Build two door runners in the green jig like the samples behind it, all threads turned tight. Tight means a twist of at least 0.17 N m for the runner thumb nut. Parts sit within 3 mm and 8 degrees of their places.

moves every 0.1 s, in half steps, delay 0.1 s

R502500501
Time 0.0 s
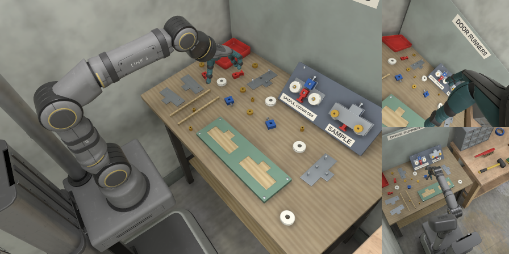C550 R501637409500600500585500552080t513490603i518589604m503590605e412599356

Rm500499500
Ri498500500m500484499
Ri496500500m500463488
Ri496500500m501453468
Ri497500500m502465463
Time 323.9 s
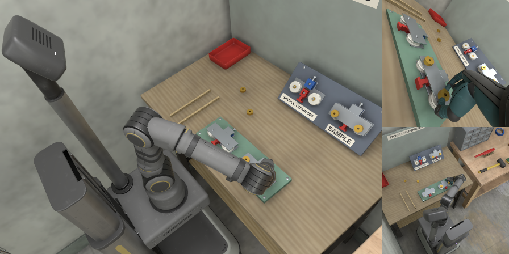C550 R524708360500600500554500584010t514524591i514555592m506538553e447638367

R503504499500560500500
R503504499500536500500
hold
hold
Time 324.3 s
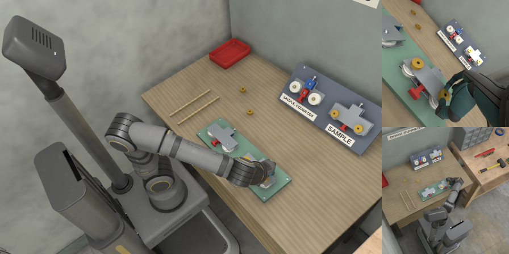C550 R524708360501600500578500562010t512524591i516555592m506538553e435638365

hold
hold
R503504499499516502500
R501504498499534502500t505520489i503481488
R501504498499548502500
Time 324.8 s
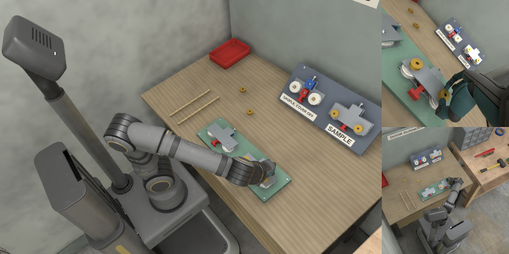C550 R524708360501600500580500560010t512524591i516555592m506538553e434638365

R501504498500550500500
R503504499500538500500
hold
hold
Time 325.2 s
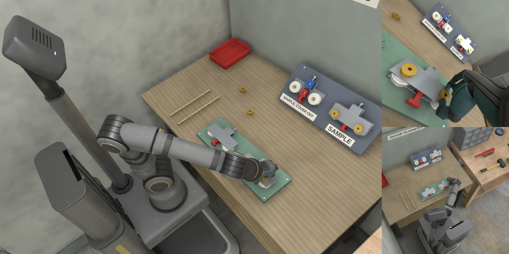C550 R524708361500600500592500539010t512524591i515555592m506538553e428638365

Rt507521488i504480488
hold
hold
hold
R502500501500500500500
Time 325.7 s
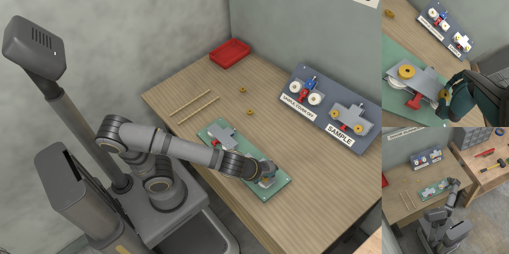C550 R524708360501600500594499535010t512524591i516555592m506538553e428638365

hold
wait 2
Rt506518491i503483490
Rt503508497i501492497
Rt500499500i501500500
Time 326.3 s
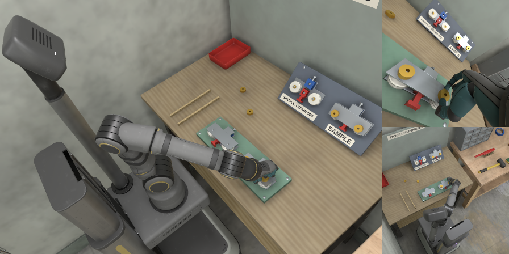C550 R524708361501600500593499536010t512524591i514555592m506538553e428639365

Ri501501500
Rt499498500i500502500
Rt500497500i500503500
Rt500496500i500503500
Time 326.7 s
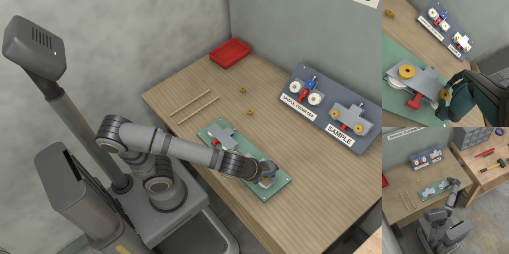C550 R524708360501600500594499535013t512522591i515556592m506538553e428638365

Ri500503500
Rt501499500m500499504
Ri499500500m500500505
Rt502501500m500500505
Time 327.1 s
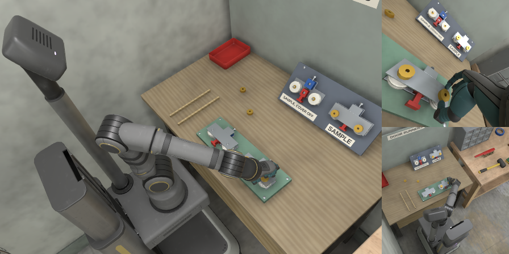C550 R524708360501600500594499535017t512519591i515560592m506537555e428638365

Rm500500505
Rm500499504
Rm500499504
hold
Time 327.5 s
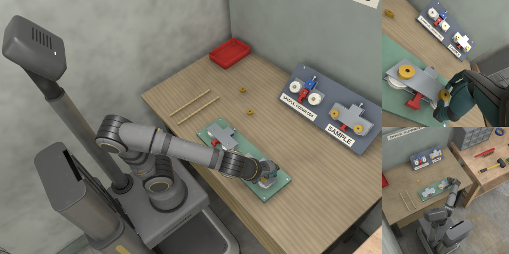C550 R524708360501600500594499535016t514519591i514559592m506537561e428638365

hold
Rt499496499i499504499
R501502498499500502500t498491500i498509499
Ri499508499
R501500498t499495500
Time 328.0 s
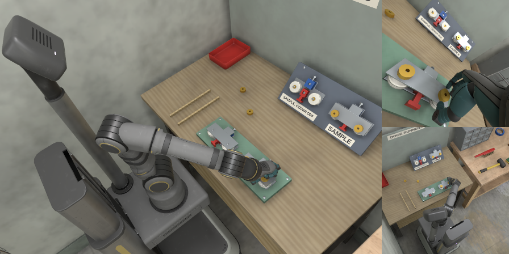C550 R524708360500600500594500535024t513514591i513565591m506536562e428638365

R502498501t501498500
R502496501
R502488501
R500478500
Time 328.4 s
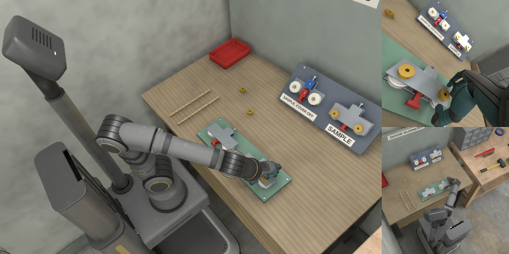C550 R524707360500600500594500535028t513511591i513568591m506536562e428638365

R500462500
R502450501
R502452501
R502460501
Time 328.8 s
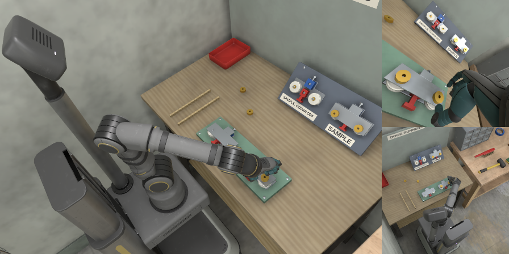C550 R524701360500600500594500535028t513511591i513568591m506536562e426639365

R502474501
hold
hold
hold
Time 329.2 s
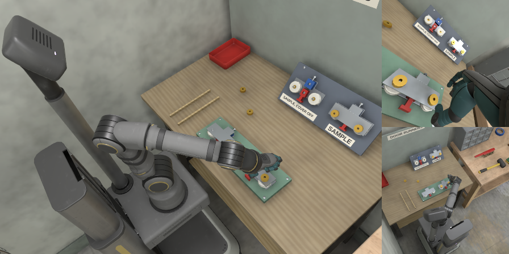C550 R524697360500600500594500535028t513511591i513568591m506536562e425639365

hold
B496502500
B486507500
B472514500
B459520499
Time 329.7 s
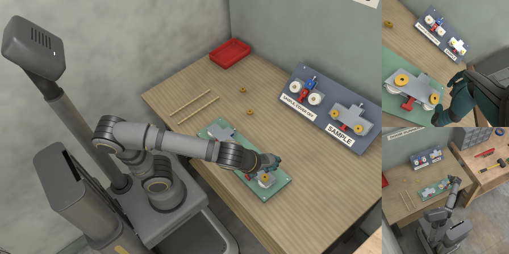C550 R522697360499600500594501535028t513511591i513568591m506536562e423639365

B452523499
B451523500
B457520500
B468516500
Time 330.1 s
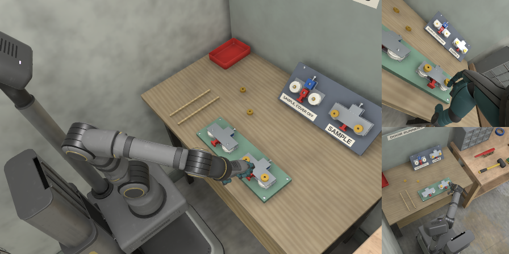C550 R501697356500600500594500535028t513511591i513568591m506536562e403639361

B483509500
hold
hold
hold
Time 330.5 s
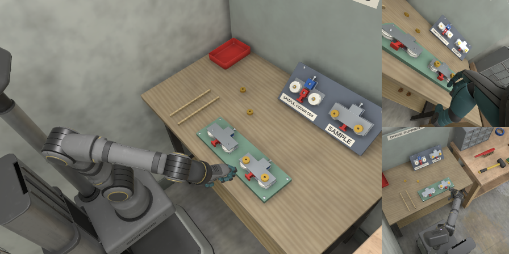C550 R491697355500600500594500535028t513511591i513568591m506536562e393639360

hold
hold
hold
R507500515500498500500
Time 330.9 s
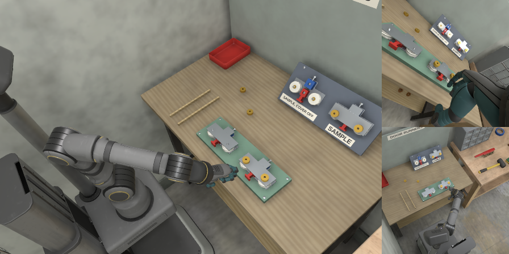C550 R492697354500600500594500535028t513511591i513568591m506536562e393639360

R513500535
R528500570500494500500
R540500602500490500500
R550500631500488500500
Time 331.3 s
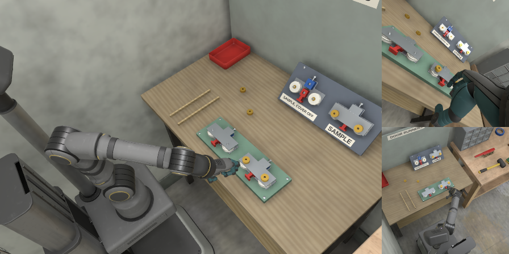C550 R494697361500600500593500537028t513511591i513568591m506536562e394639360

R556500650500486500500
R559500660500486500500
R560500662500484500500
R560500662501484498500
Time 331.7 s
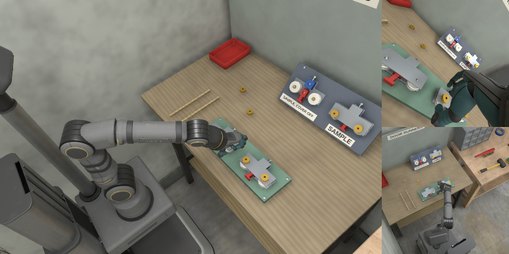C550 R503697385499600499590501544028t513511591i513568591m506536562e403637363

R560500662503484499500
R562500663503486499500
R560502662503486499500
R557514653501486498500
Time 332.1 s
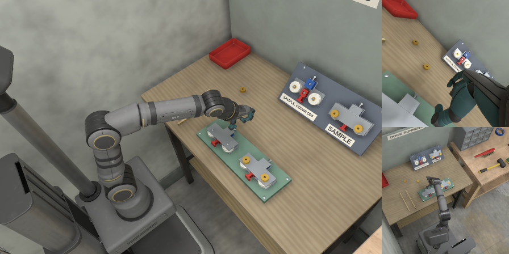C550 R513697412499600499586501552028t513511591i513568591m506536562e418639369

R550530637501488498500
R539554604501490498500
R528572570
R517570536
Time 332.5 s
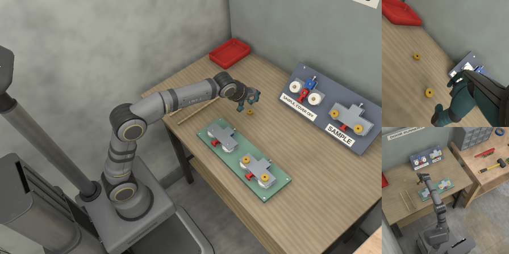C550 R521702433500600499582501557028t513511591i513568591m506536562e432644379

R507556515
R502534505
hold
hold
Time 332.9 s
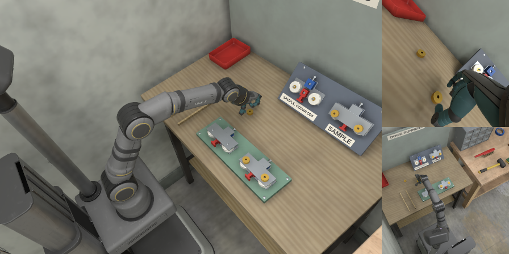C550 R522711437500600500582500558028t513511591i513568591m506536562e436647382

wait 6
R501500498
hold
hold
R501504498t500506500i500495501
R498510499
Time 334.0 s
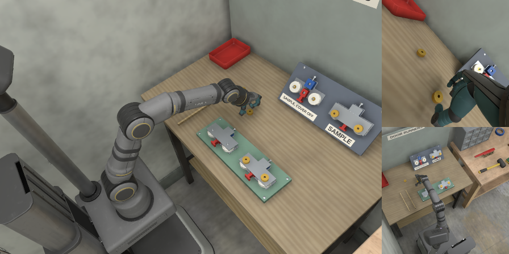C550 R522712437500600500582500558028t513511591i513568591m506536562e436647382

R498518499i500495500
R497522501i501495500
R500522500i501495500
R500518500i501495500
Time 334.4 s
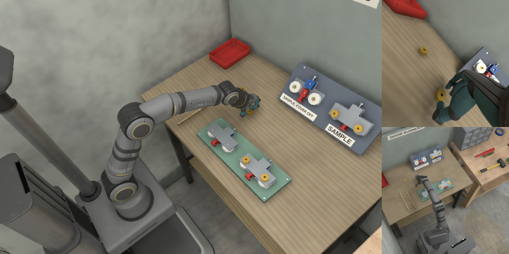C550 R522715437500600500582500558019t513517591i514561592m506536562e436647382

Rt500502500i500495500
Rt501504500i501495500
Rt501504500i501495500
Rt501504500i501495500
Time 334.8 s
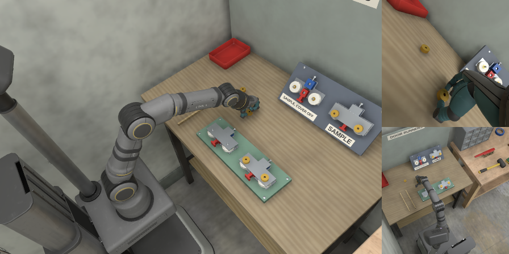C550 R522716437500600500582500558013t514519591i515555592m506536562e437648382

Rt500502500i500499500
Rt500502498i500497498m500500499
Rt500505498i500495497m500500497
Rt500507497i501493496
Rm500500497
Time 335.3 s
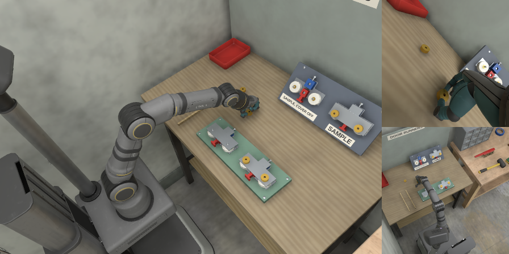C550 R522716437500600500582500558010t514521590i515553592m506536561e437648382

Rt501507497i502491496m500500497
R500494500
R500480500t500507497m500500497
R500458500
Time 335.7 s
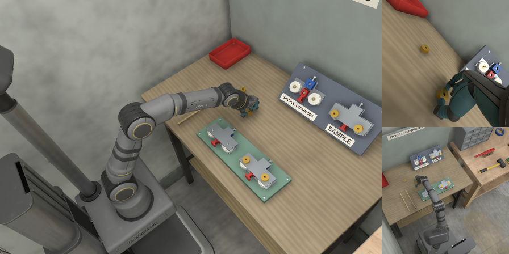C550 R522716437500600500582500558010t515522591i515554592m506537557e437648382

R501434498500498500500
R497418497500492500500m500500498
R490412492499480502500
R478424485502460501500
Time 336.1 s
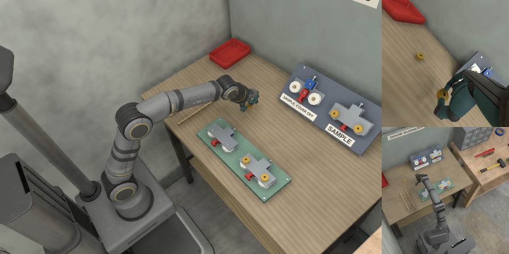C550 R522706436500600500580500560010t514523591i515554592m506537555e435647381

R463448478501438503500m500501499
R453470472502418501500
R445486469500406500500
R441494468500400500500
